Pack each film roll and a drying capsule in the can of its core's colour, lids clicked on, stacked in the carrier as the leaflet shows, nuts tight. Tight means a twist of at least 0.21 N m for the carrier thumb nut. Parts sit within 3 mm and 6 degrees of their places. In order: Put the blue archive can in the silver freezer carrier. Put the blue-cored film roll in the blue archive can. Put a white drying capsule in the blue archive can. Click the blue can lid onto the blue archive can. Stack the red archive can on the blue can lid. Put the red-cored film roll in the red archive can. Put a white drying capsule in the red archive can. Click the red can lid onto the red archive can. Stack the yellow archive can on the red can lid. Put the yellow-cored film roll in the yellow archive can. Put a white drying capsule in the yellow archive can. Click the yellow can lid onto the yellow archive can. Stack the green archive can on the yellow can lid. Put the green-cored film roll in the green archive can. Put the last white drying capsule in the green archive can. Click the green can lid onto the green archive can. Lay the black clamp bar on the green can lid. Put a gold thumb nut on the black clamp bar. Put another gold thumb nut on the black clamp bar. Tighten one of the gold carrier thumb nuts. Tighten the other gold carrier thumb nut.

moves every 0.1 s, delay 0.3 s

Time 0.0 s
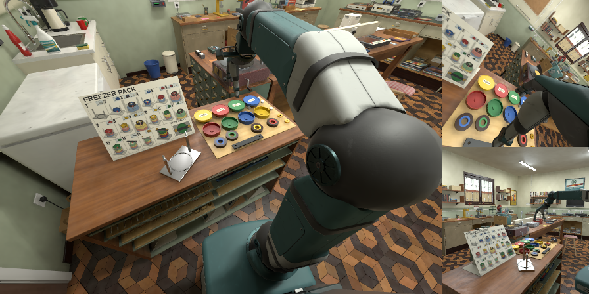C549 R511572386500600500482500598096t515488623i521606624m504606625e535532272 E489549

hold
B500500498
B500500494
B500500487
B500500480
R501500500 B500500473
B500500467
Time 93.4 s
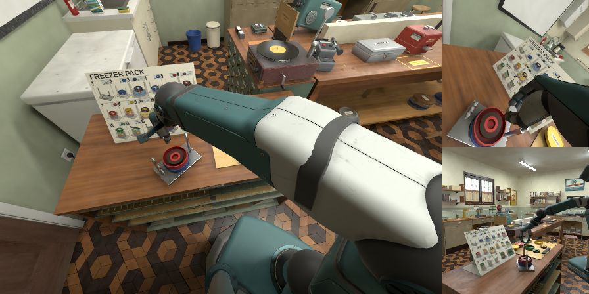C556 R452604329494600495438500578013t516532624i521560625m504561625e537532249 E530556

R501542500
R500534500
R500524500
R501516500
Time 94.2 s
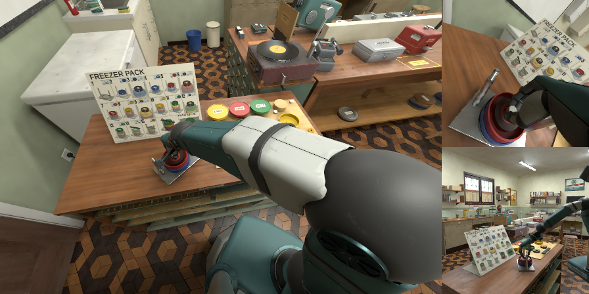C556 R453632328494600495438501578013t516532624i521560625m504561625e530535256 E530556

Rt500505499i500497499m500498499
Rt501500500i500500501m500499500
Rt500498500i500502500m500502500
Rt500496500i500504500m500505500
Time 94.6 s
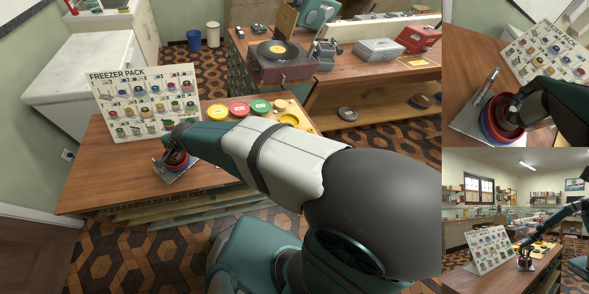C556 R452632329494600495438500578014t515532625i521560625m504561625e530535257 E530556

Rt500495499i500506499m500506499
Rm500504500
Rt500498500i500503500
hold
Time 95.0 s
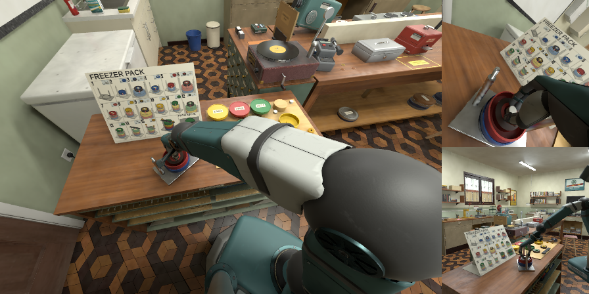C556 R452632329494600495438500578020t516529625i521563626m504564625e530535257 E530556

R500493500t500501500
R500481500
R501473499
R501472499
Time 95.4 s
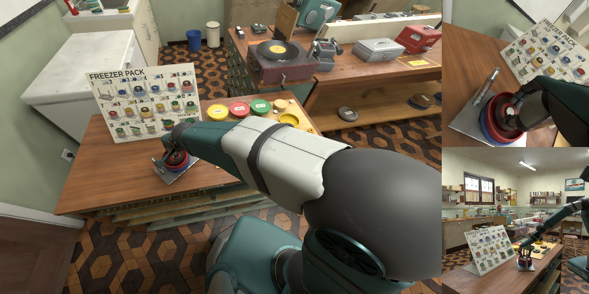C556 R452632329494600495438501578026t515526625i521567625m504567625e530535257 E530556

R500479500
R500491500
hold
hold
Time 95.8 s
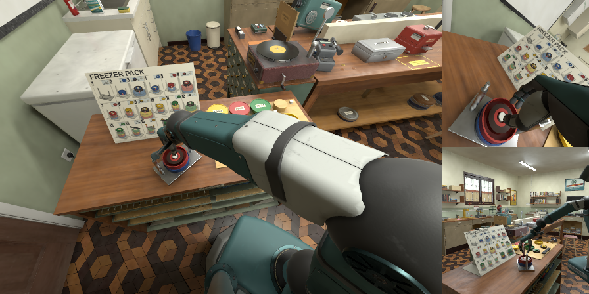C556 R453621328494600495438500578025t516527624i521567626m504567625e533533253 E530556

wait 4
R500488500t499488500i500512500m501512500
R500476501t499476500i500524500m501518500
R503467506500502501500t500466500i500533500m500533500
R506465514500504501500t500466496i500535495m500532498
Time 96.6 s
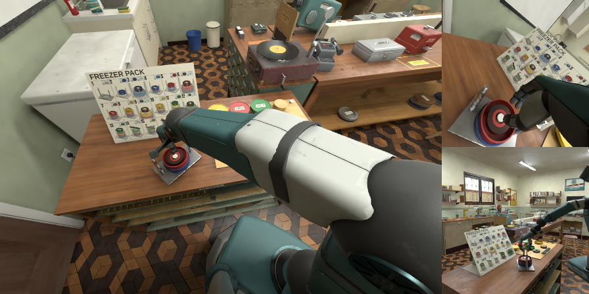C556 R453619328494600495438501578026t516527624i521567626m504567625e534533253 E530556

R513480528499508501500t501478495i500522493
R520499540499511502500t500487495i500510495m500515496
R524508546499513502500t500495497
R527509545499513502500t501497498
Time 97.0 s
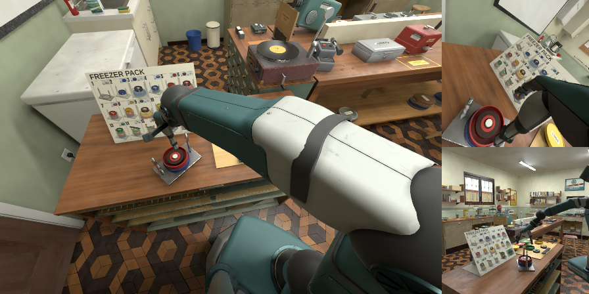C556 R454605333493600495441499581096t515489623i521607624m504603625e536532251 E530556

R529509543499513502500t502499499
R531508543500512502500t500499500
R533508542500512502500
R535509540500512502500
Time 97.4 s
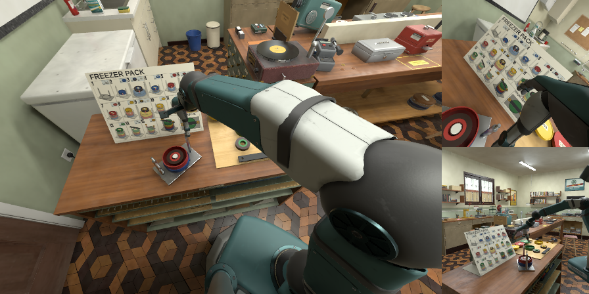C556 R464608352489599494458500591096t516481619i521612620m504613622e535534258 E530556

R537508539500512502500
R538508538500512502500
R539508536500512502500t500501500
R540508535501512502500
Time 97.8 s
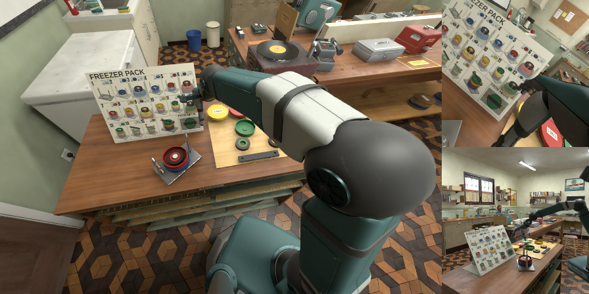C556 R478612369484599496476500597096t516480620i521612620m504613622e535537267 E530556

R542508533501512502500
R543508531500511502500
R544508530500511502500
R545508528501511502500
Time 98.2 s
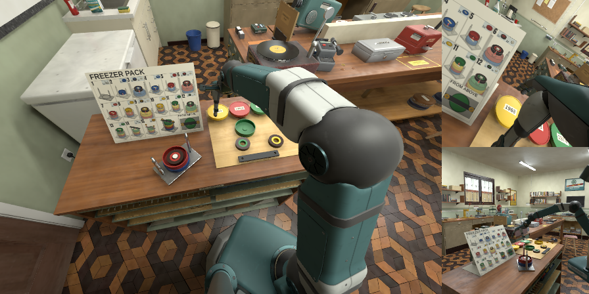C556 R495615385480598499494500600096t516481620i521612620m504613622e537541275 E530556

R544510525501510502500
R540513522501510502500
R529516516501507501500
R517517508500503500500
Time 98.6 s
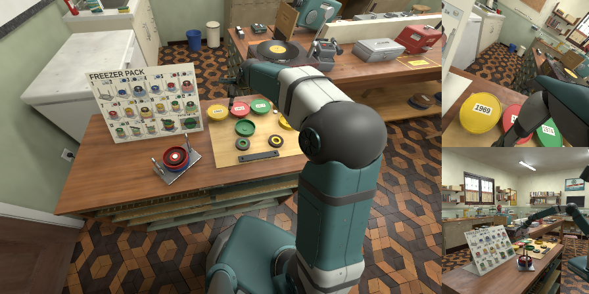C556 R513619398477597502511500599096t516481620i521612620m504613622e541545283 E530556

R508511502500501500500
hold
hold
R501499500
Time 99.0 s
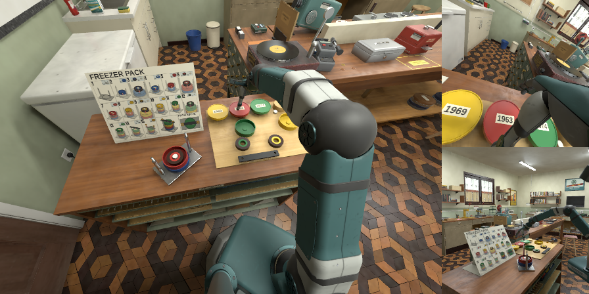C556 R523626403476597504519500598096t516481620i521612620m504613622e544548288 E530556

hold
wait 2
R501508500
R501517500
R501524501
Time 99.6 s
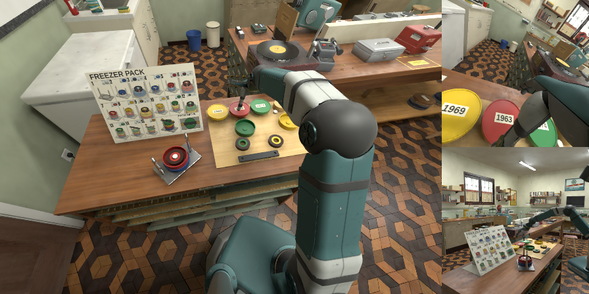C556 R524626403476597505519500598096t516481620i521612620m504613622e544549288 E530556

R501526500
R501522500
R501516500
R500509500
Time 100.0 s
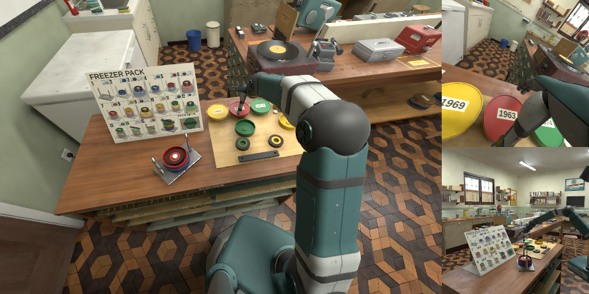C556 R524634404476597505519500598096t516481620i521612620m504613622e544550290 E530556

hold
hold
hold
Rt500505503i500495503m500494503
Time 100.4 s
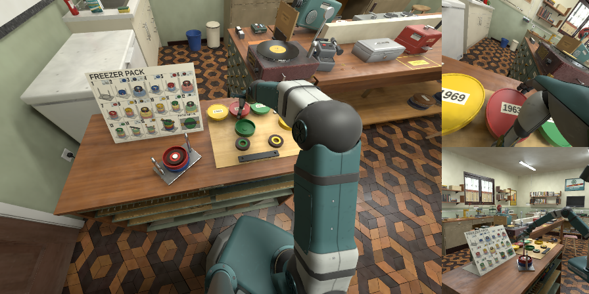C556 R524640404476597505519500598096t516481620i521612620m504613622e544552293 E530556

hold
Rt500506503i500495503m500494503
Rt500507502i500494502m500494501
Rt500502501i500499501m500495501
Rt500502501i500499501m499500500
Rt500508503i500496502m500499501
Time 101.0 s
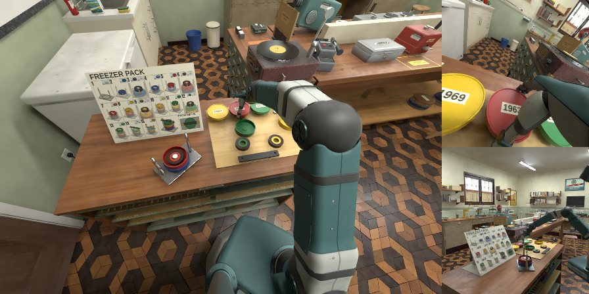C556 R524640404476597505519500598096t515485622i521609623m504608625e544552293 E530556

Rt500515504i499491503m500497501
Rt500519505i499488504m501494501
hold
R501494500
R501483500
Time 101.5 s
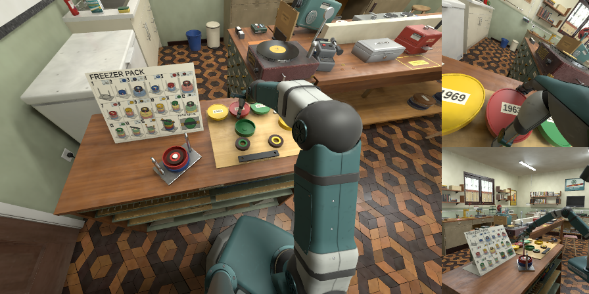C556 R524640404476597505519500598096t516487623i522608623m504606626e544552293 E530556

R497470497
R490462492500498500500
R479464483500496500500
R469474473500494500500
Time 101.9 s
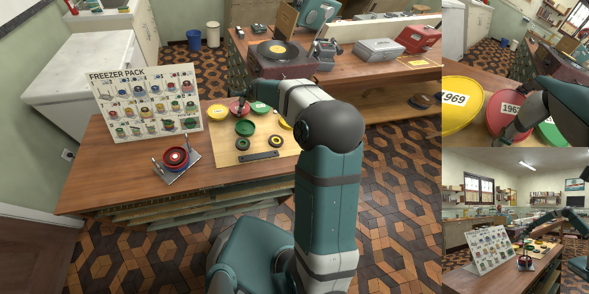C556 R524636403476597505519500598096t515487623i522607624m504606626e544551291 E530556

R463481467500493500500
R462484464500492500500
R462484462500492500500
R463483460499492500500
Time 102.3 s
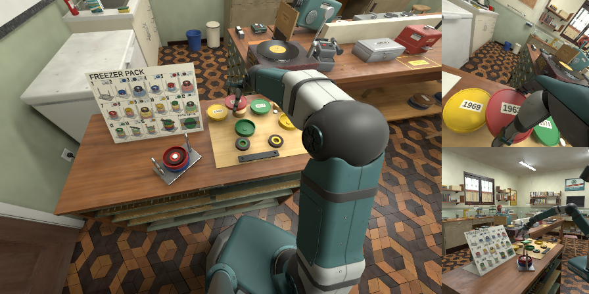C556 R516622396476597504514500599096t515487623i522607624m504606626e543544283 E530556

R465483458499492500500
R467483458500492500500
R468483456500491500500
R468484455499491500500
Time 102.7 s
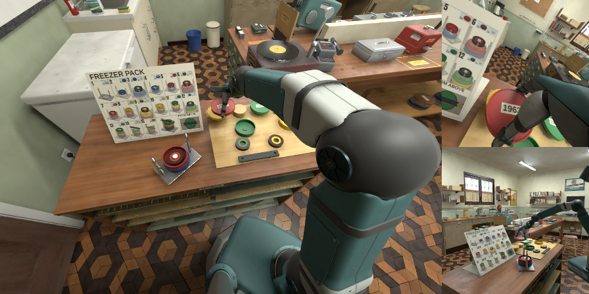C556 R500615380476597501502500600096t515487623i522607624m504606626e540538270 E530556

R466486456499491500500
R463488458499490500500
R459491460499489500500
R456495462499488500500
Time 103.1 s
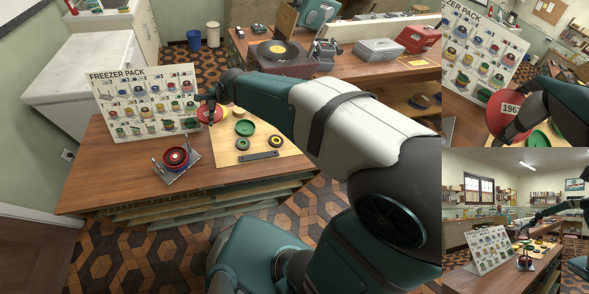C556 R487608361476597498489499599096t515487623i522607624m504606626e541533257 E530556

R455498464500488500500
R456500465500489500500
R461500468499490501500
R469500473499492501500
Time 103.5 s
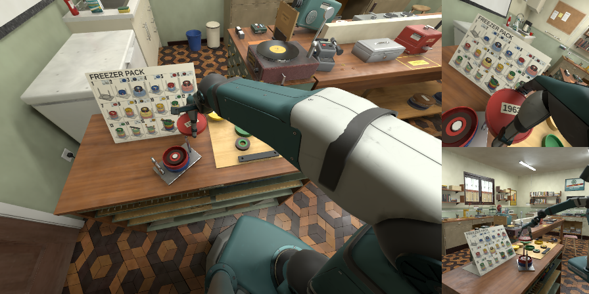C556 R471604344477597494473500596096t515487623i522607624m504606626e541531250 E530556

R480499482500495501500
R490499491
hold
hold
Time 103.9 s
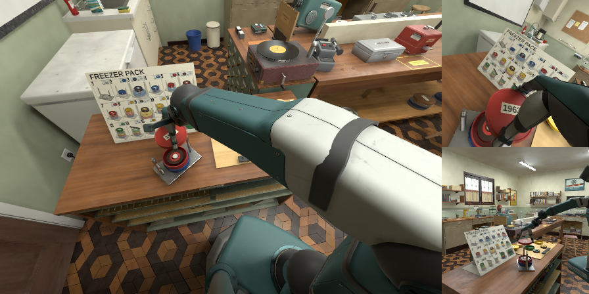C556 R455604331478597490459500591096t515487623i522607624m504606626e539531248 E530556

hold
R500500500
hold
hold
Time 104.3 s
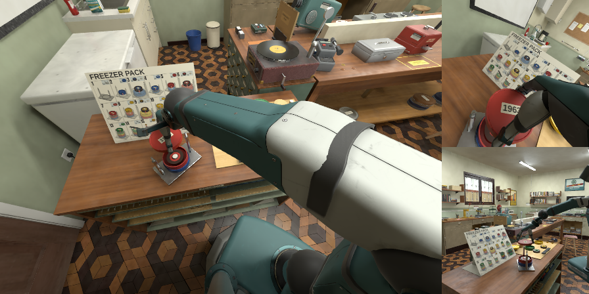C556 R453604329477597490457500590096t515487623i522607624m504606626e539531248 E530556

R500510500t500524505i499484504m500492501
R500521500t500526505i499483504m500491501
R500533500
R501540499
R501541499
R501538500
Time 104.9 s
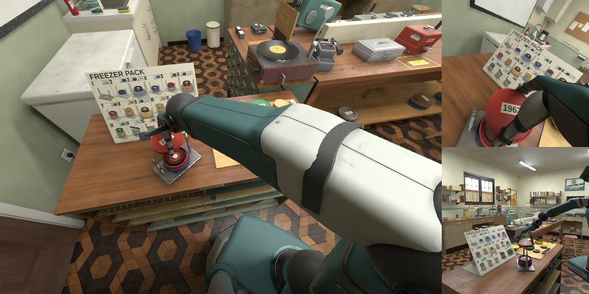C556 R453608329477597490457500590096t515488623i522607624m504606626e538532249 E530556

R501528500
R501519500
R500514500
R500512500
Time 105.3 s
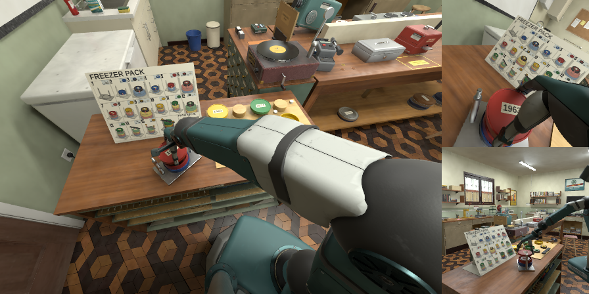C556 R453626329477597490457500590096t515488623i522607624m504606626e533533254 E530556

R500510500
R501508500
R501510500
R501513500
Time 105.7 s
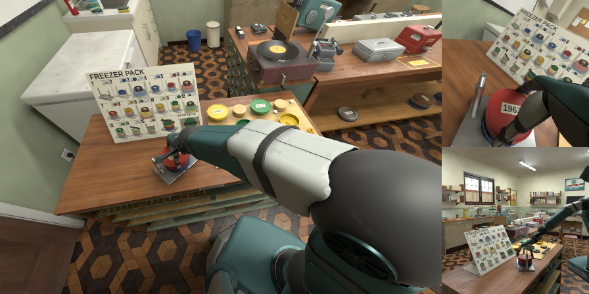C556 R453633329477597490457500590096t515488623i522606624m504605626e531535256 E530556

hold
R500512500
hold
hold
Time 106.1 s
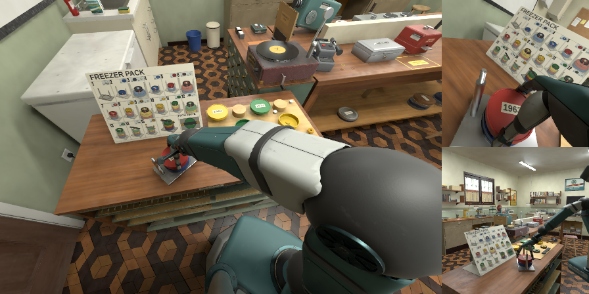C556 R452634329477597490457499590096t516487623i522606624m504605626e530535257 E530556

R501505500
R501500500
R501500500
hold
hold
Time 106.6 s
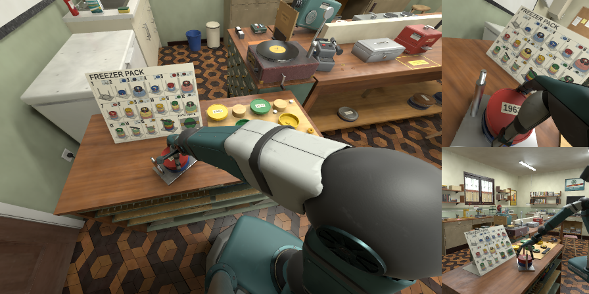C556 R452634329477597489457500590096t515487623i521606624m504605626e530535257 E530556

Rt500513503i500492502m500496500
Rt499500500i500499500m500499500
Rt500498499i500502499m500502499
Rt500494498i500504498m500504498
Rt500494496i500506496m500507496
Rt500494496i499506496
Rt500498498i500502498
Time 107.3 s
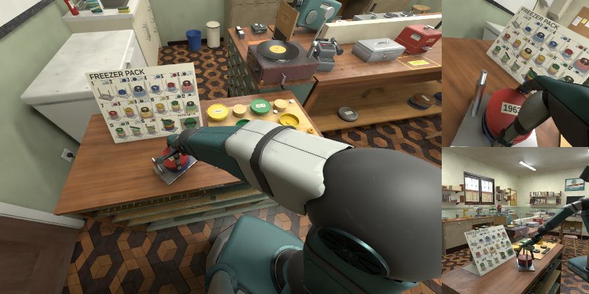C556 R453634329478597489457500590096t515485622i522608623m504606625e531535257 E530556

hold
Rt500501500i500499501
Rt500501500
hold
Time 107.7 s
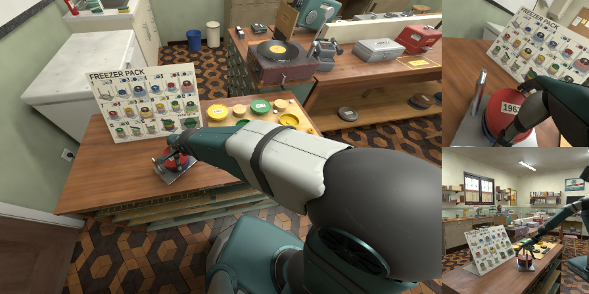C556 R453634329477597490457500590096t515479619i521613619m504613621e531535257 E530556

hold
hold
R500488500t500512505i500489505m501488504
R500474500
R500462499t500511504i500489504m500489503
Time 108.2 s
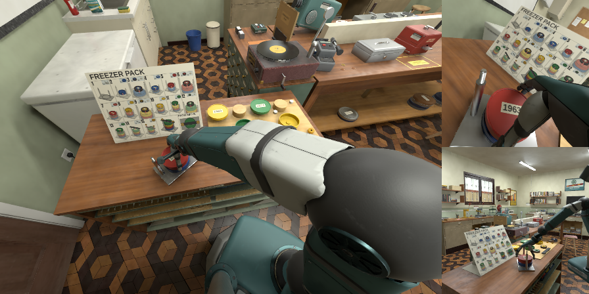C556 R453634329477597490457500590096t515481619i521613620m504613621e531535257 E530556

R500453500t500509502i500492502m500489501
R502450502i500486500m500487500
R507452507500501499500t500503500i500488500m500488500
R519472519501504499500t500504499i500490499m500488500
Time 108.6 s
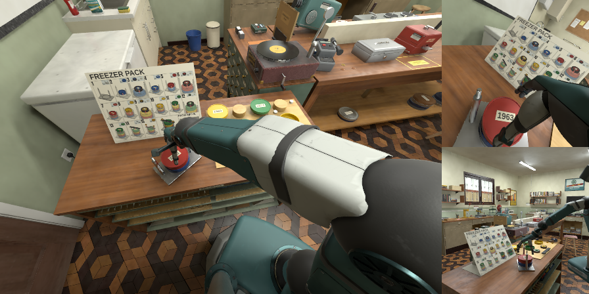C556 R453621329477597490457499590094t515492624i521601625m504601625e534533253 E530556

R530493531503506499500t500510499i500488500m500488500
R537504535504507499500t500511500i500487500m500488500
R541507535504508499500t500512500i500487500m500488500
R543508534504508499500t500512500i500488500m500488500
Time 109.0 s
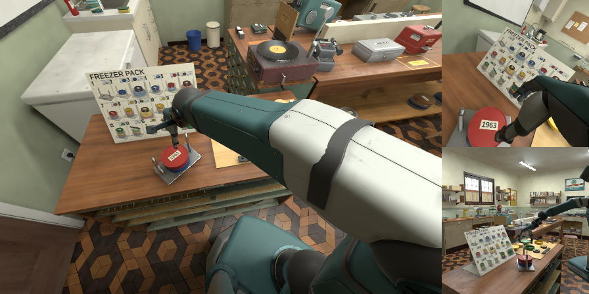C556 R459605335478597492461499592072t516499624i521587625m504586625e539531249 E530556

R544508533503508498500t500511500i500488500m500488500
R546508530503508498500t500511500i500488500m500489500
R548508528504508498500t500510500i500495500m500495500
R549508526504508498500t500511500i500496500m500496500
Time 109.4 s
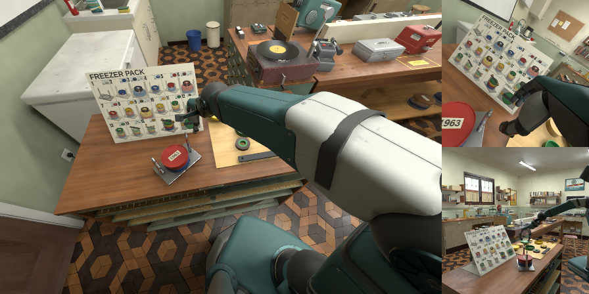C556 R476608350478598500472494596042t515514624i521570625m504570625e541531251 E530556

R550508525504508498500t500511500
R551508523504508497500t500504499i500495499m500497499
R552507520503508497500t500504500i500499500m500499500
R553507518503508497500t500506498i500496499m500498499
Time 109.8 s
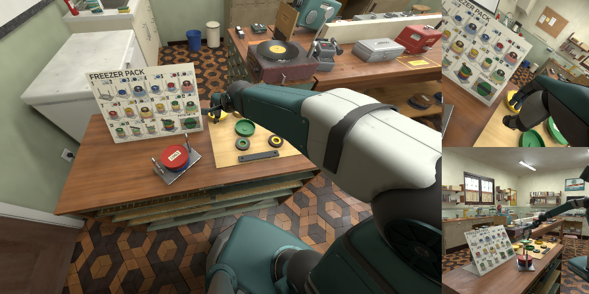C556 R496611361481598507483490598021t515526625i521562625m504562625e543532253 E530556

R554508516503508497500t501514496i499492497m500496498
R554508513503508497500t500501500i500499500m500499500
R554508511503508497500t500504499i500498499m500499500
R554507509503507496500t499494502i501507502m500503501
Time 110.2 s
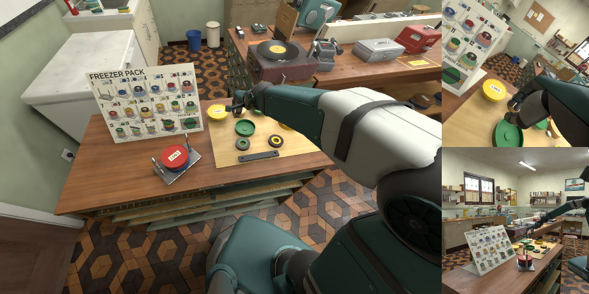C556 R517615370486598513495486599011t516533624i521558625m504560625e546532255 E530556

R555508507503508496500m500502501
R556508504502508497500
R555507502502508496500t500498501
R555507500502508496500
